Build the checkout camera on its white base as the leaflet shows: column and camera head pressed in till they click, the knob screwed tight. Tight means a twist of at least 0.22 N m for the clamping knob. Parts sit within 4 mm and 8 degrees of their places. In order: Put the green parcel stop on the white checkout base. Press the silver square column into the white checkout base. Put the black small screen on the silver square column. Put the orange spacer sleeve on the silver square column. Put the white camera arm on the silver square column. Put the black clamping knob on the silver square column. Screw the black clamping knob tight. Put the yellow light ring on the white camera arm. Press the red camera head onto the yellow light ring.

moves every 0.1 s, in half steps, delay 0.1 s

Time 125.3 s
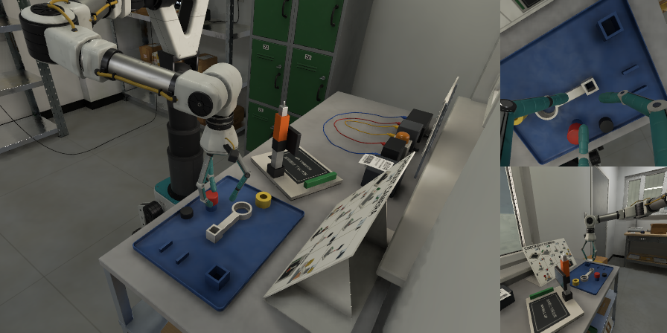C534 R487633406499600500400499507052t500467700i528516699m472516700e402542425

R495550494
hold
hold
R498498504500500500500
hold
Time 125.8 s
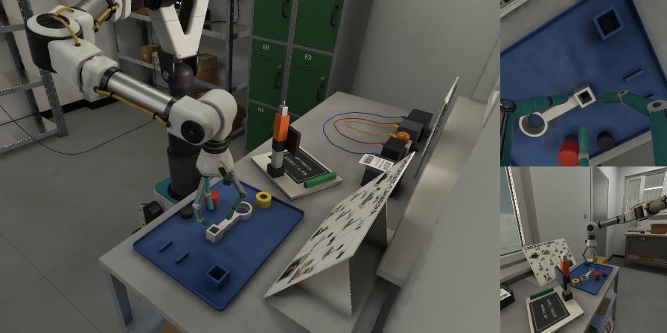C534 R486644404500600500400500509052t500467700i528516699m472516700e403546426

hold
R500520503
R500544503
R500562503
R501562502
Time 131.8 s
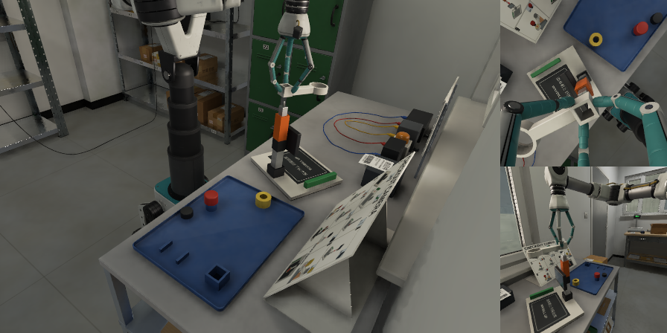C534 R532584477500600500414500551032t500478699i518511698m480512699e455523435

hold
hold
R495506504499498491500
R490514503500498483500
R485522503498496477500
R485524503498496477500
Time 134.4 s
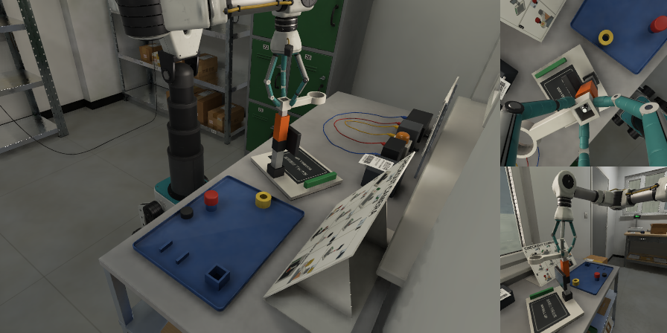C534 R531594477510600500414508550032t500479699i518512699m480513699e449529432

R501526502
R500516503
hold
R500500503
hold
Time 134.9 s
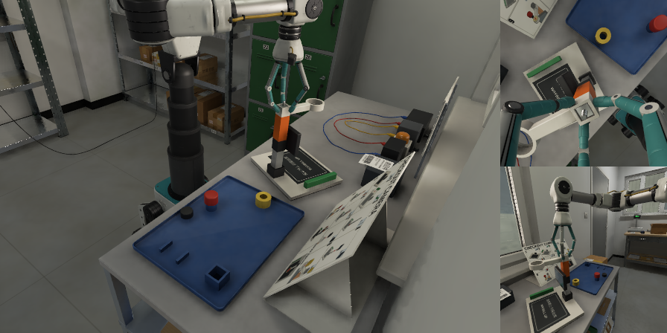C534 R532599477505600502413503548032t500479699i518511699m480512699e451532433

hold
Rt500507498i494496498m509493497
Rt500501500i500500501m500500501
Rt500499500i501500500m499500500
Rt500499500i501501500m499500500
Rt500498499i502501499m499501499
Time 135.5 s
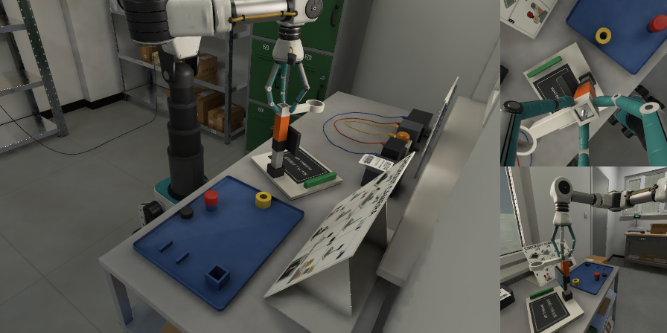C534 R532599477505600502413504548035t500477700i519512699m478513700e451532433

Rt500498500i502501500m498501500
Rt500493500i506503500m494503500
Ri506503501m496502500
hold
hold
Ri501500500
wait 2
R500470503
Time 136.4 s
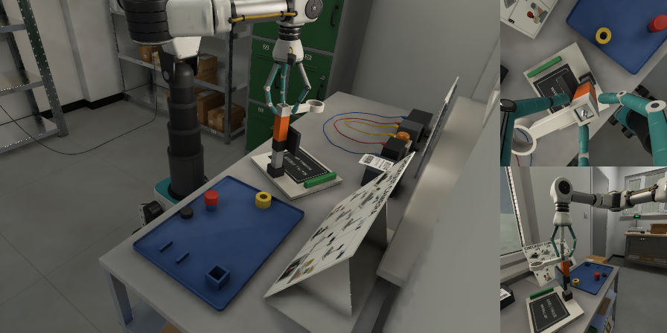C534 R532599477505600502413504548050t500469699i527516700m473516700e451532433

R500442503498498501500
R498416501498486501500
R490410497497474500500
R474418482497462500500
R454436467497456500500
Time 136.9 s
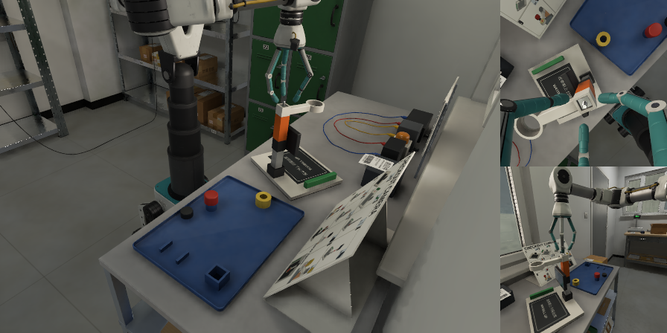C534 R531588476505600501410504543050t500469699i527516700m473516700e451526433

R437468454497454502500
R429498448497452502500e419504470
R427526444497452502500e416514473
R428540446498452501500e412522475
R431550449498454501500e409526477
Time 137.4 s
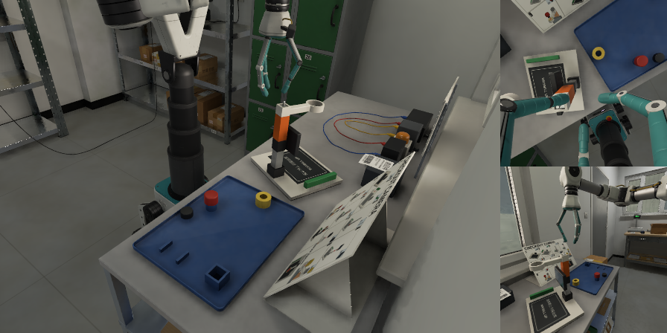C534 R519582467504600501401504510050t500469699i527516700m473516700e437524428

R433556450498454501500
R436558450498454501500
R436560453497454502500
R439562453498454501500
R440564455497452500500
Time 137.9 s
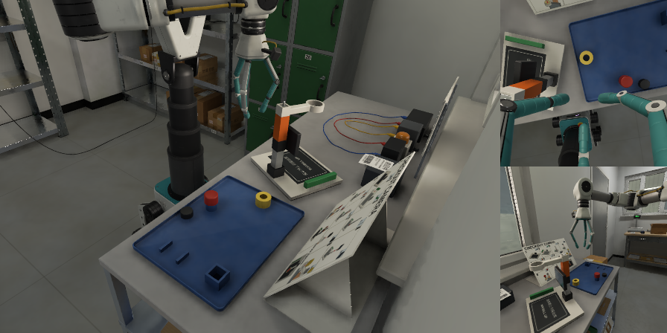C534 R505594455503600501403504476050t500469699i527516700m473516700e420530424

R440566455498452501500
R440566455498452501500
R440566455498454501500
R440566455497454500500
R440566455497454500500
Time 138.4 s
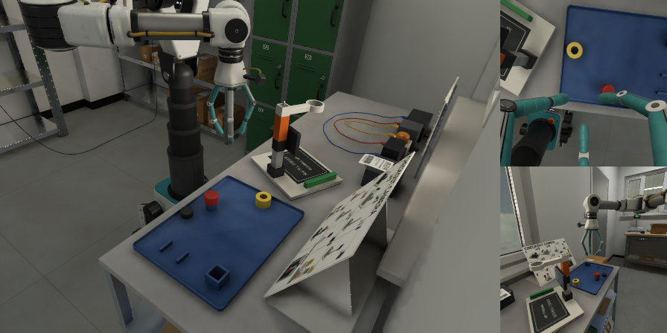C534 R492609445503600501417503444050t500469699i527516700m473516700e404535424

R440564455498452501500
R440566455498452501500
R441566456498454501500
R441566456498454501500e445504513
R441564456498454501500
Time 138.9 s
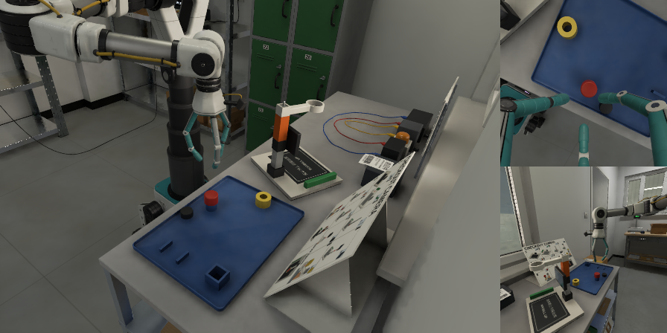C534 R479623435502600501441502419050t500469699i527516700m473516700e390539426

R445562459498452501500
R450560462498452501500
R458558469498452501500
R464552474497454500500
R471550481498454501500
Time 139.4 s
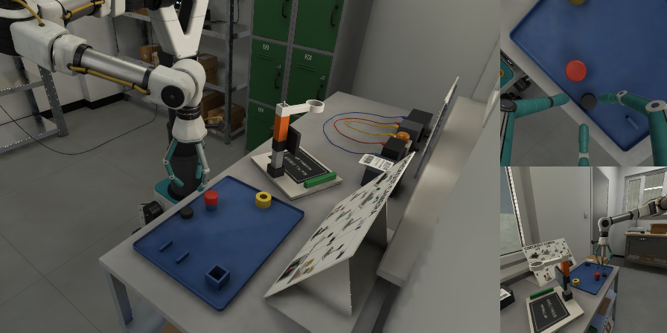C534 R468637426501600501472501404050t500469699i527516700m473516700e382540429

R481544487500456500500
R488530494500468500500
hold
hold
hold
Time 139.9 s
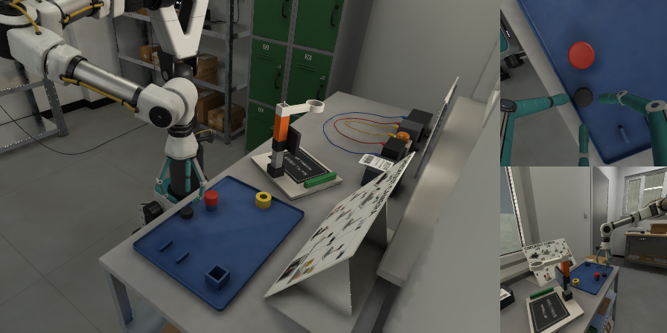C534 R463646423501600501499501400050t500469699i527516700m473516700e380542430

hold
R501522502498500501500
R502544503
R502562503
R502560503
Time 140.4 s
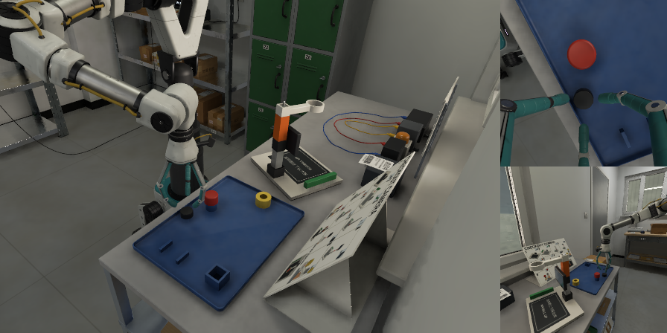C534 R464650423500600500499500400050t500469699i527516700m473516700e381543429

R498554504
R500542503
R500526503
hold
R500502503
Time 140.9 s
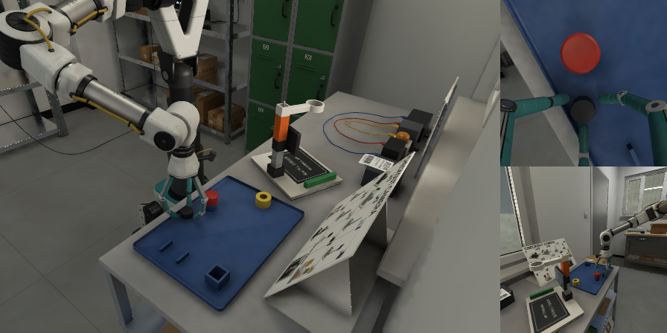C534 R464660423500600500499500400050t500469699i527516700m473516700e384547429

Rt500502500i497498500m502498500
Rt500504500i495497500m504497500
Rt500504500m504497500
Rt500504500i495497500m504498500
Rt500504500i495497500m504498500
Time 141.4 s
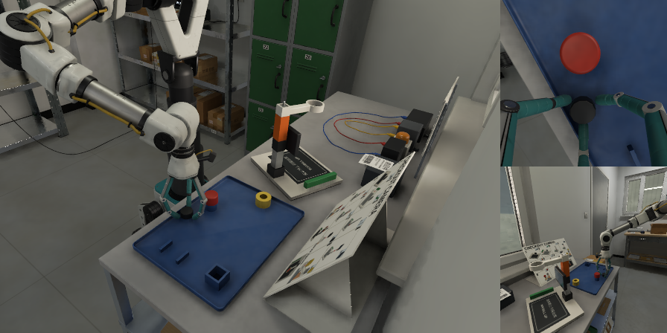C534 R464661423500600500499500400040t500473699i522513700m477513700e384547429

Rt500504500i495497500m504498500
Rt500504500i499500500m505497500
Rt500504499i494496498m506496498
Rt500509497i487492495m513493495
Rt500511496i484490494m515491494
Ri484491495
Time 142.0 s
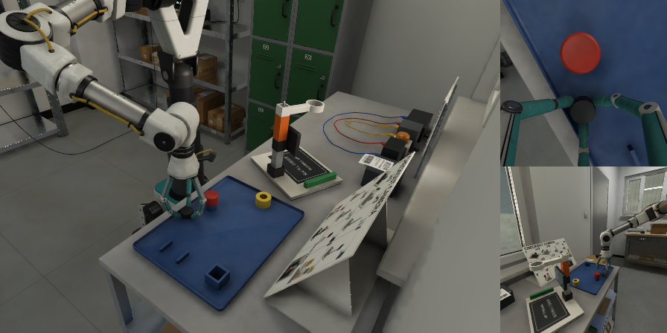C534 R464661423500600500499500400032t500477699i519511699m480512699e384547429

hold
Rt500511497i484491494
Ri483491494m515491495
hold
Rt500512497m516491495
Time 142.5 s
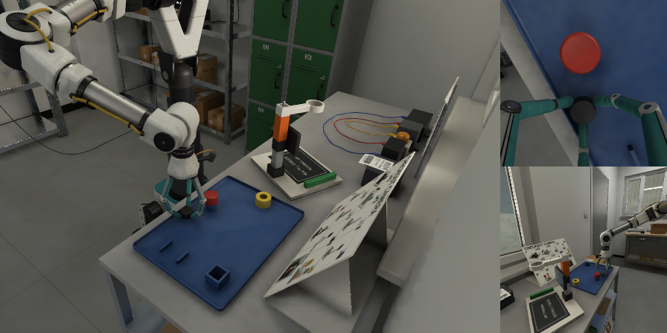C534 R464661423500600500499500400032t500477698i518510699m480511699e384547429

hold
R500486503498496501500i482490494m517491494
R501466504498490501500
R506440508500480500500
R514418512500468500500e490466497
R525400524500460500500e495468496
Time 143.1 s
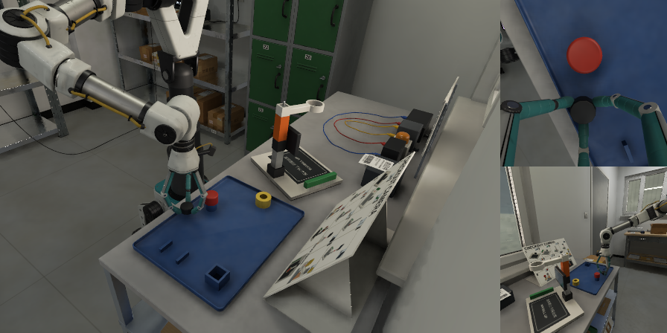C534 R464655423500600500506500400031t500477698i518510699m480511699e383546429

R540388535500454500500e510468493
R554384547500454500500
R566384556501454502500
R572388561501454502500
R577392565501452502500
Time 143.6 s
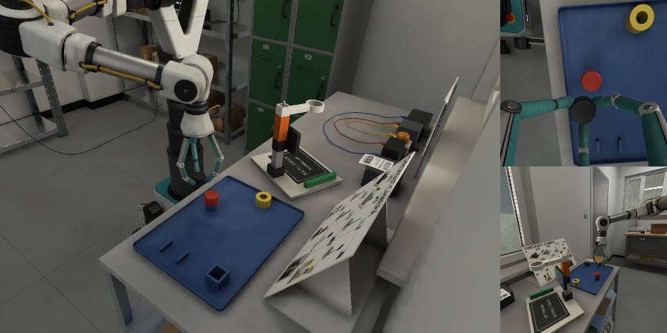C534 R476630433500600500541500409031t500477698i518510699m480511699e389539427

R580396568500452500500
R584400570500452500500
R585402572500454500500
R586406573500454500500e594468493
R587408575500454500500
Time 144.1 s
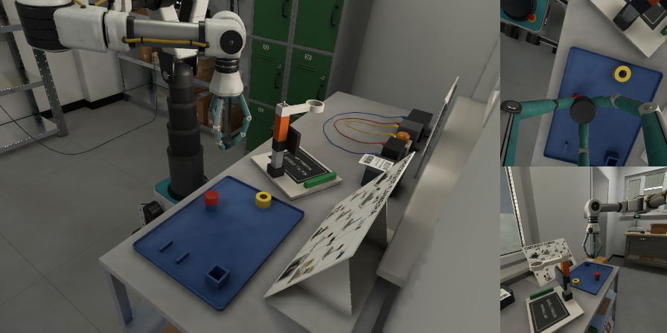C534 R492611445500600500568500426031t500477698i518510699m480511699e403535424

R588408577500454500500
R590408575500454500500
R590410575500454500500
R588414577500452500500
R588418577500452500500
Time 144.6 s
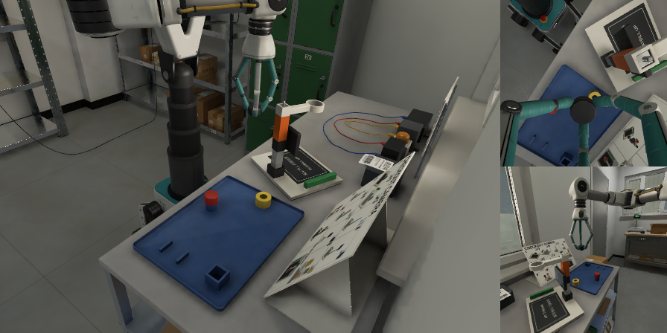C534 R511592460500600500588500453031t500477698i518510699m480511699e427528425

R586428573500454500500
R582442571499454498500
R570466562500454497500
R555498549499454498500e556492526
R535516531500462500500e531504515
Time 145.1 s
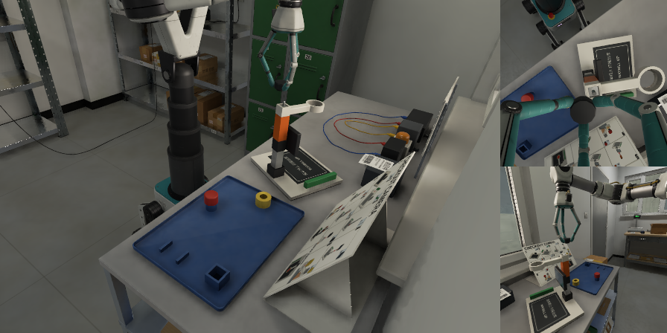C534 R528580475500600500599500486031t500477698i518510699m480511699e449521432

R516516515500476500500
hold
hold
R500498503
hold
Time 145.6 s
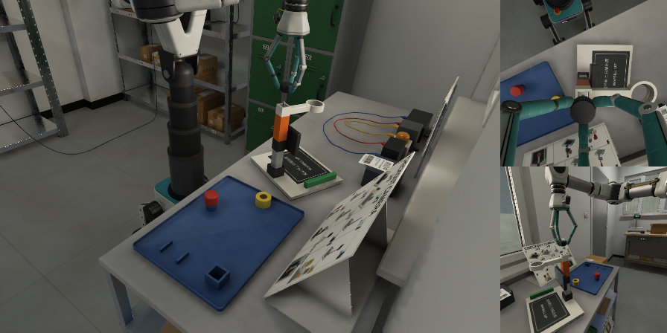C534 R531582477500600500600500500031t500477698i518510699m480511699e454521435

R501500504499500498500
R499512506
R498526504m516490494
R498534504
R500532503
R500526503
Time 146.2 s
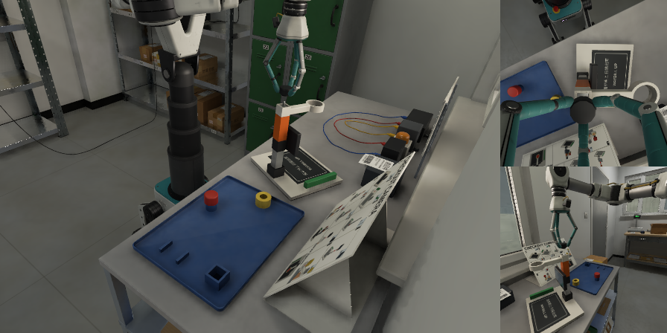C534 R531586477501600500600499500031t500477699i518510699m480511699e454523434

R498520504
R498518504
R500516503
hold
hold
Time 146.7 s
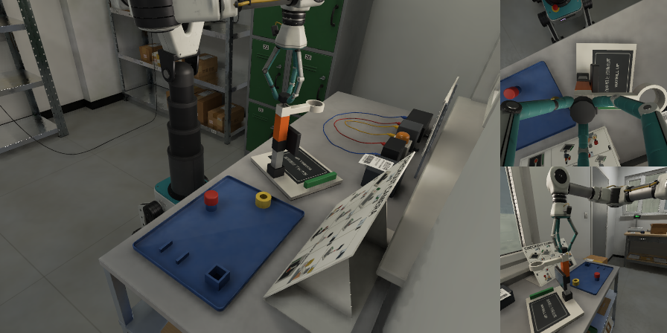C534 R531591477501600500600499500031t500477699i518510699m480511699e453526434

hold
hold
R500502503
R500506503498508501500
R500506503500544503500
R500502503500588500500
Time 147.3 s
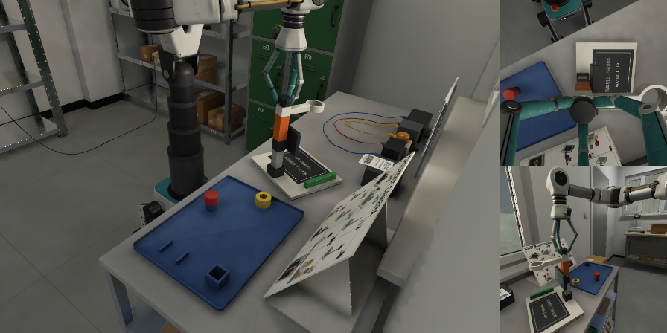C534 R531593477501600500600499498031t500477699i518510699m480511699e454527434

R500500503500620500500
R498500501500634500500
R500500503500636500500
R500500503500638500500
R498500504500638500500e496498498
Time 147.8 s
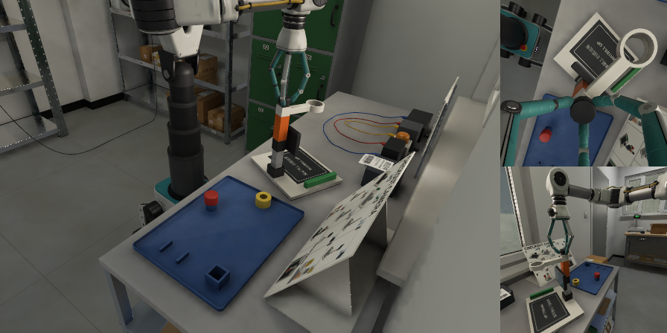C534 R531593477500600500563500422031t500477699i518510699m481511699e454527434

R498500504500638500500
R498500504500638500500
R498500504500638500500
R498500504500638500500
R501500504500636500500
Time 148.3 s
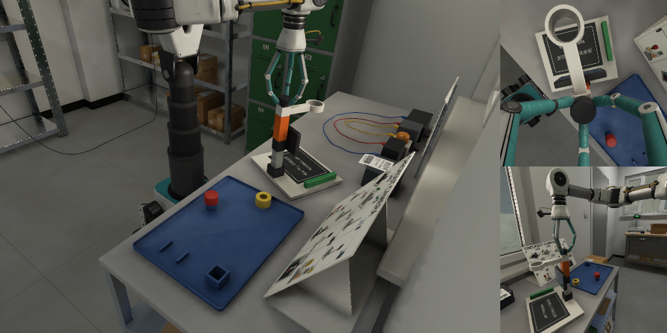C534 R531593477500600500467500406031t500477698i519510699m481512699e454526434

R501500504500636500500
R501500504500638500500
R501500504500638500500e496498498
R501500504500638500500
R501500504500638500500
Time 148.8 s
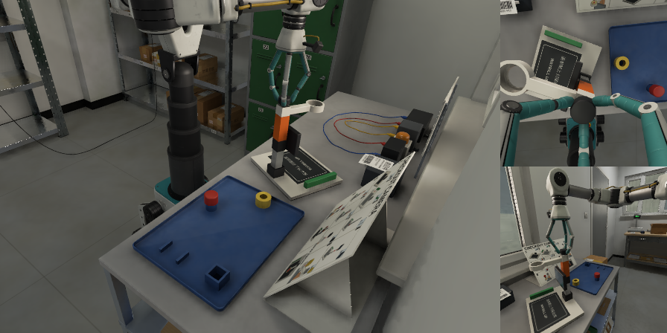C534 R531593477500600500403500477031t500477698i519510699m481512699e454527434

R501500504500638500500
R501500504500638500500
R501500504500638500500i481491493m515488494
R501500504500638500500
R501498504500638500500e496498498
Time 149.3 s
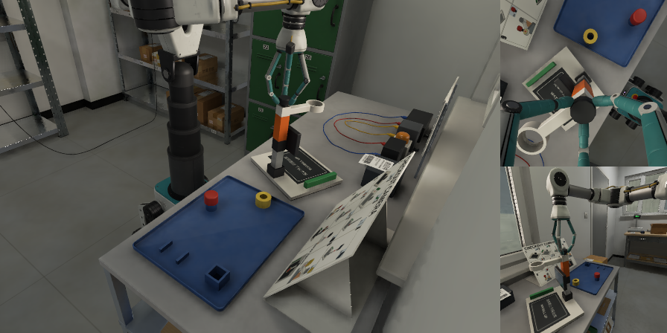C534 R531593477500600500428500570031t500477699i518510699m481511699e454526434

R502498503500638500500
R502498503500638500500
R502498503500638500500
R502498503500638500500
R501498502500638500500
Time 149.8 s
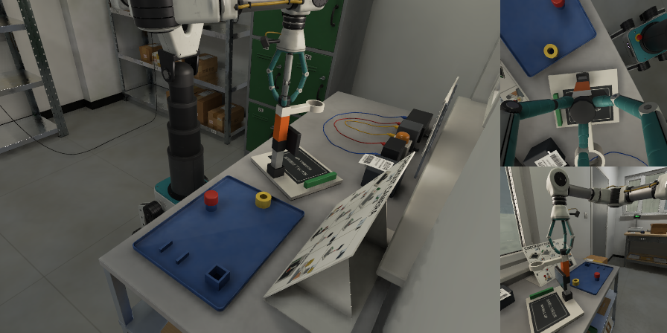C534 R531593477500600501521500598031t500477699i518510699m481511699e454526434

R501498502500630500500e496496498
R501498502499592498500
R500498503499550498500
hold
R501498502500504500500
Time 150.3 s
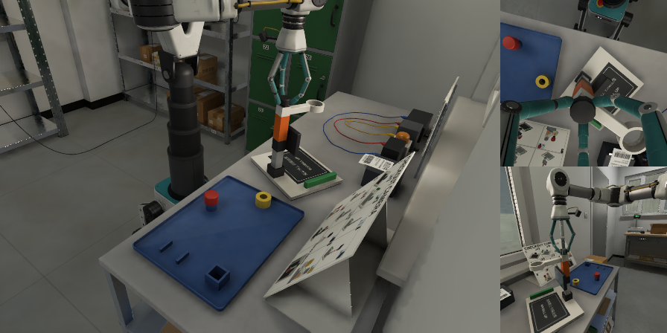C534 R531593477501600500579499561031t500477699i518510699m480511699e454525434

hold
Rm516490494
hold
Rt500506498i490495497m508495497
R500498503500498500500t500499500i500500501m500499500
R500498503500496500500i501500500m499500500
Rt500499500i501501500m499501500
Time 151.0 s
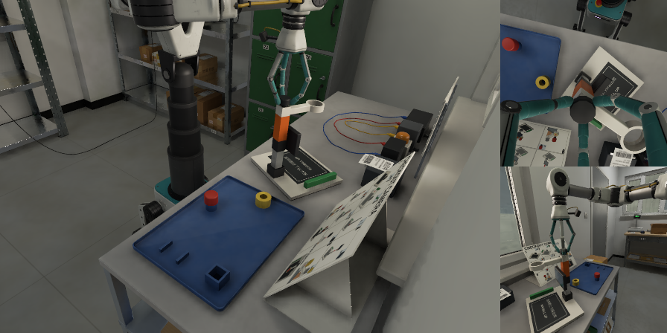C534 R531593477500600500580499561033t500476699i519510700m480511699e454525434

R500500503500472500500t500498500i501501499m498501500
R500500503500428500500t500497500i502501500m498501500
R500498503500388500500t500496500i505503500m496502500
R500498503500366500500m497502500
R500498503499360498500t500499501
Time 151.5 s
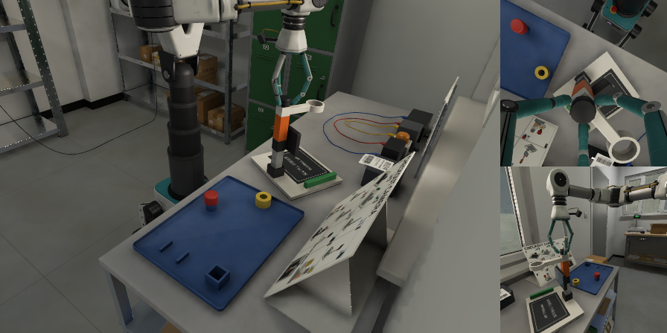C534 R531593477500600501555499583041t500472699i523513699m476513699e453526434

R500498503499358498500m499501500
R500498503499358498500e496500498
R500498503498358501500
R501498504498358501500t500499500
R501498504500358500500
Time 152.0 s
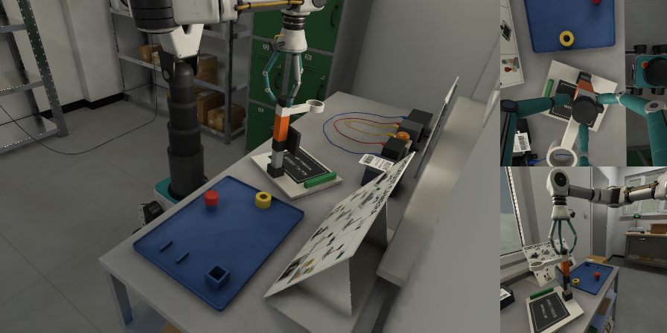C534 R531593477500600501457499590046t500471700i526515700m474515699e453526434

R500498503500358500500
R500498503500358500500
R500498503500358500500
R501498504500356500500e496500498
R500498503500358500500
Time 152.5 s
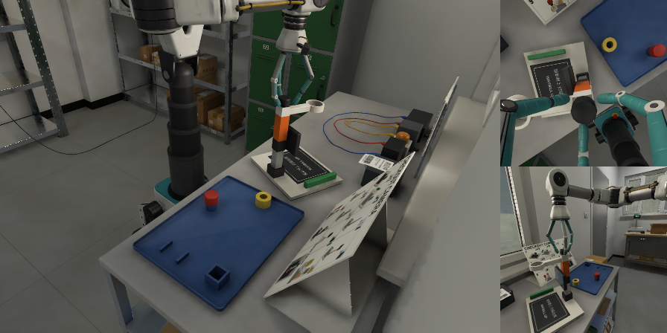C534 R531593477499600500400499508047t500470700i526515700m474515699e454527434

R498498504500358500500
R498498504500358500500
R500498503502356499500
R500498503502356499500
R500498503500358500500
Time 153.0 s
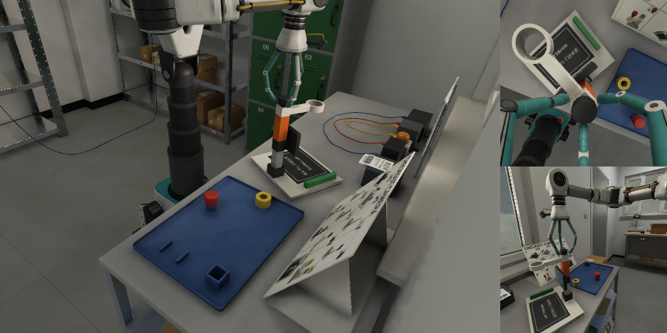C534 R531593477499600500443499418047t500470700i526515700m474515699e454527434

R500498503499358498500e496498498
R500498503500358500500
R500496503500358500500
R500498503500358500500
R500498503500358500500
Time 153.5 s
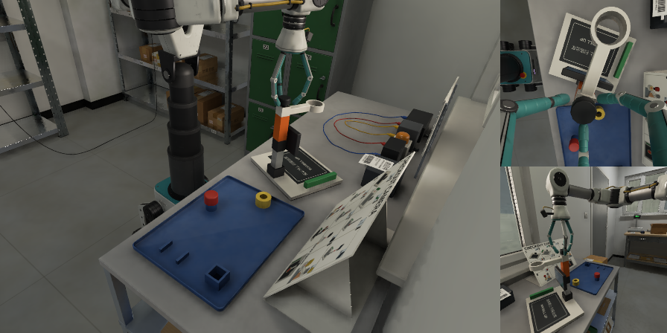C534 R531593477500600500542500409047t500470700i526515700m474515699e454527434

R500498503500358500500
R500498503500382500500t500506500i495498500m504498500
R500498503500428500500
Rt500506500i496497500m504498500
R501498504500496500500t500506500i496497500m504498500
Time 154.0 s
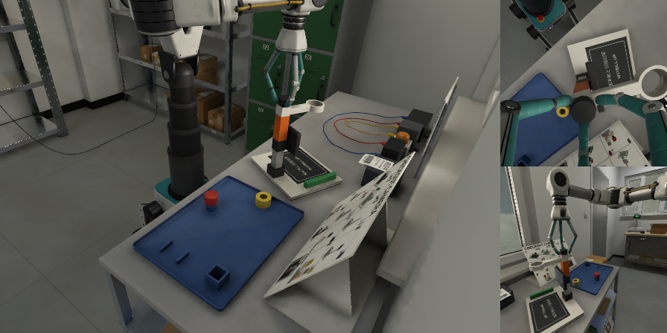C534 R531593477500600500597500477038t500475700i522513700m477513699e454528434

R501498504500528500500t500501500i496497500m504498500
R500498503500572500500t500503499i498499499m501499500e497494500
R500498503500610500500t500508497i492496497m507495497
R500498503500632500500t500513496i485493495m513491495
R500498503500640500500t500515495i482491494m516489494
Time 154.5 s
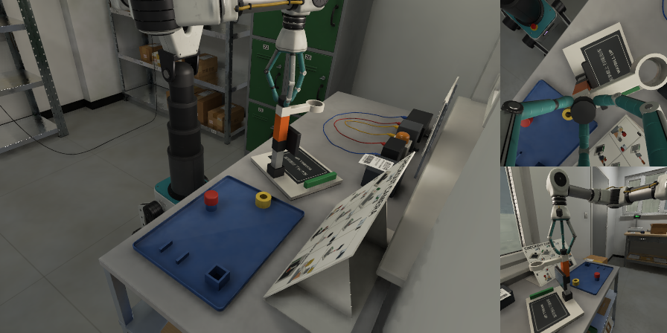C534 R531593477500600500581500442033t500478699i520511699m480512699e454527434

R500496503500642500500t500514496i482491494
R500496503498644501500t500509498i487494496m510492497
R500496503498644501500
R500496503500644500500i487495496
R500496503500642500500e496498498
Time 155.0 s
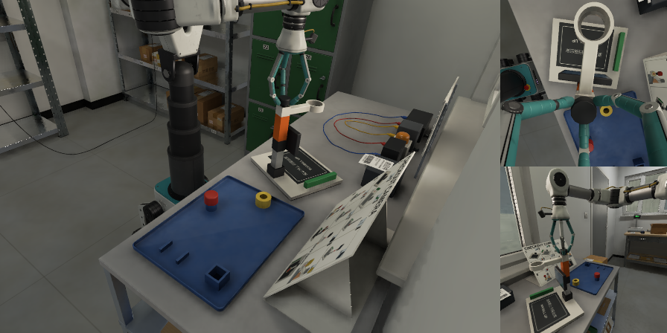C534 R531593477500600500501500400032t500478699i519511699m480512699e454527434

R500496503500642500500
R500496503498642501500
R500496503498642501500
R498496504500644500500
R498496504499644498500
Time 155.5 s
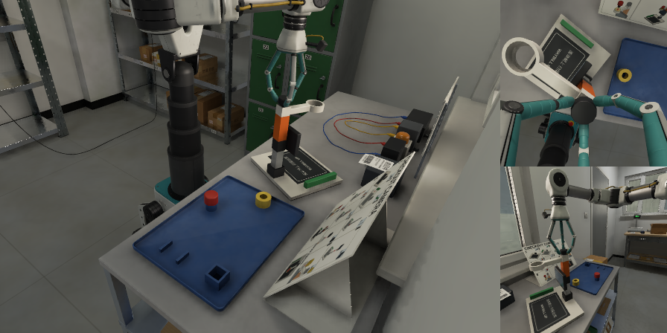C534 R531593477499600500414499448032t500478699i519511699m480512699e454527434

R498496504500644500500e496494498
R499496506500642500500
R501496504500642500500
R501496504500642500500
R501496504500642500500t500511497i485493495m512491495
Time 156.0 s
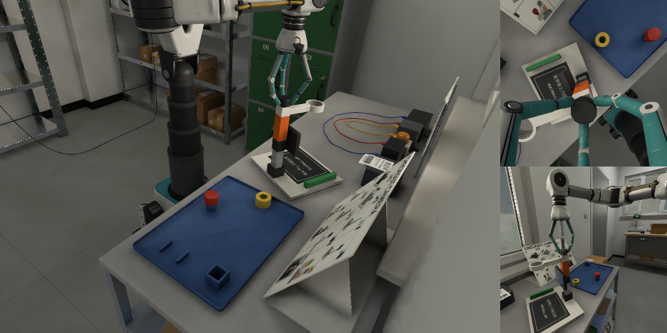C534 R531593477500600501412500548032t500478699i519511699m480512699e453526434

R501496504500642500500t500512497i484492495m514490495
R501496504500642500500t500514496i482491494m516489494
R501496504500644500500
R501496504500644500500i481492494
R501496504500644500500e496494498
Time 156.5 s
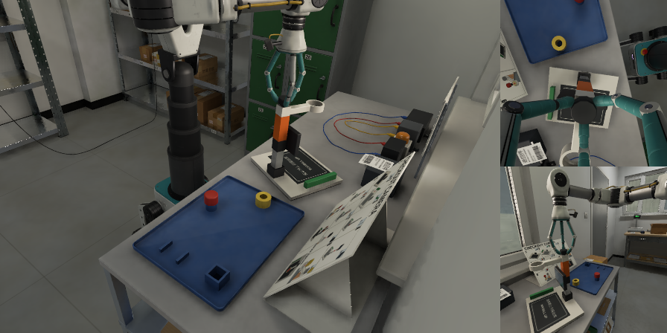C534 R531593477501600500497500600032t500478699i519511699m481512699e453526434

R501496504500642500500
R501496504500618500500
R501496504500574500500
Rt500512497i484493495m514490495
Rt500514496i482492494m515489494
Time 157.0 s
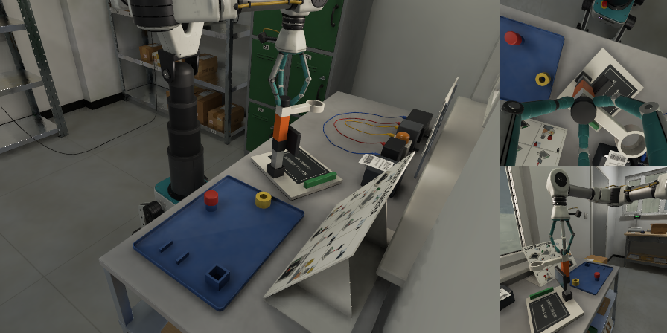C534 R531593477500600500577500563031t500478699i519511699m480511699e453525434

hold
Rt500512497i484493495m514490495
Rt500510497i487495496m511492496
R502496503500498500500t500503499i496498499m504497499
Rt500499500i501500500m499500500
R500496503500496500500t500499500i501501500m499501500
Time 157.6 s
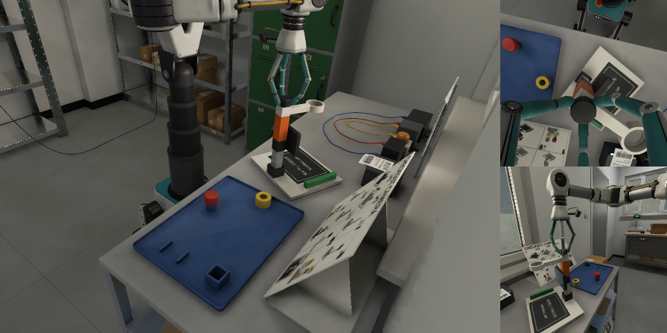C534 R531593477500600500579500561033t500477699i520511699m480511699e454525434

R500496503500488500500t500499500i501501500m498501500
R500496503500450500500t500499500i501502500m498502500
R500498503500408500500t500495500i504503500m496503500
R500498503500376500500i504503500
R500498503500362500500
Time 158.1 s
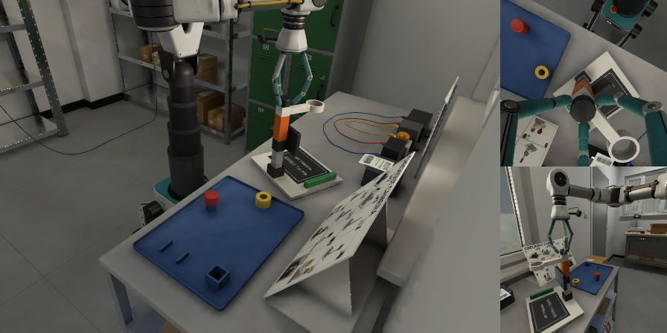C534 R531593477500600501555499583043t500472700i523514700m476514699e454525434

R500498503500358500500
R498500504500358500500i501500500
R498500504499358498500
R500498503499358498500
R500498503499358498500e496498498
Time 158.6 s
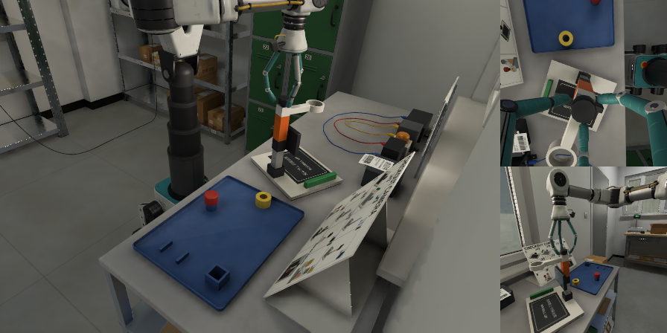C534 R531593477500600501457499590047t500470700i526515700m475515699e454527434

R500498503500358500500
R500498503500358500500
R500498503500358500500
R500498503499356498500
R500498503499356498500
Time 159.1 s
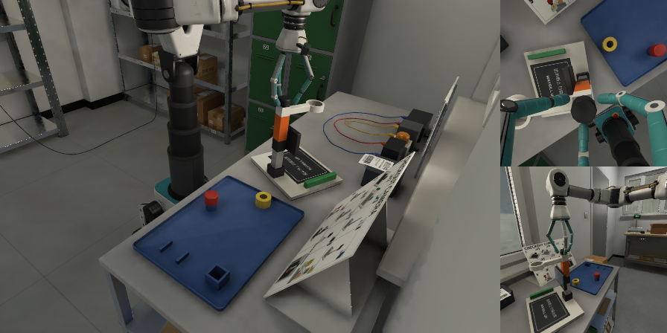C534 R531593477499600501400499509047t500470700i526515700m475515699e454526434

R500498503499358498500
R500498503500358500500
R500498503500358500500
R501496504500358500500e496498498
R501496504500358500500
